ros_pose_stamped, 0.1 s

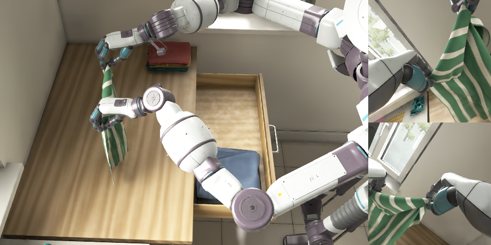R 938 -172 576, 47 0 -88, 87 14 47, 0, tips 22 53 151, 33 68 154, 5 65 152. L 943 21 464, 43 0 -91, -90 6 -42, 0, tips 24 -52 152, 30 -69 155, 6 -63 152. Base. Camera 682 1061 1618, -1 -67 -74, -100 1 1
right_pose: {position: {x: 0.9375, y: -0.1722, z: 0.5763}, orientation: {x: 0.635, y: 0.732, z: 0.159, w: 0.186}}
right_gripper: {position: 0.0000}
right_thumb: {thumb_x: 0.0222, thumb_y: 0.0528, thumb_z: 0.1510}
right_index: {index_x: 0.0330, index_y: 0.0682, index_z: 0.1542}
right_middle: {middle_x: 0.0053, middle_y: 0.0645, middle_z: 0.1518}
left_pose: {position: {x: 0.9428, y: 0.0209, z: 0.4635}, orientation: {x: -0.668, y: 0.712, z: -0.151, w: 0.157}}
left_gripper: {position: 0.0000}
left_thumb: {thumb_x: 0.0237, thumb_y: -0.0515, thumb_z: 0.1518}
left_index: {index_x: 0.0303, index_y: -0.0692, index_z: 0.1548}
left_middle: {middle_x: 0.0062, middle_y: -0.0629, middle_z: 0.1520}
base: {forward: 0.0000, left: 0.0000, turn_left: 0.000}

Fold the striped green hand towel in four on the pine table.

right_pose: {position: {x: 0.9397, y: -0.1721, z: 0.5615}, orientation: {x: 0.637, y: 0.733, z: 0.157, w: 0.181}}
right_thumb: {thumb_x: 0.0254, thumb_y: 0.0784, thumb_z: 0.1391}
right_index: {index_x: 0.0294, index_y: 0.0492, index_z: 0.1459}
right_middle: {middle_x: 0.0060, middle_y: 0.0591, middle_z: 0.1490}
left_pose: {position: {x: 0.9462, y: 0.0199, z: 0.4505}, orientation: {x: -0.668, y: 0.713, z: -0.148, w: 0.154}}
left_thumb: {thumb_x: 0.0255, thumb_y: -0.0794, thumb_z: 0.1389}
left_index: {index_x: 0.0289, index_y: -0.0463, index_z: 0.1445}
left_middle: {middle_x: 0.0066, middle_y: -0.0580, middle_z: 0.1493}
base: {forward: 0.0000, left: -0.0001, turn_left: 0.000}
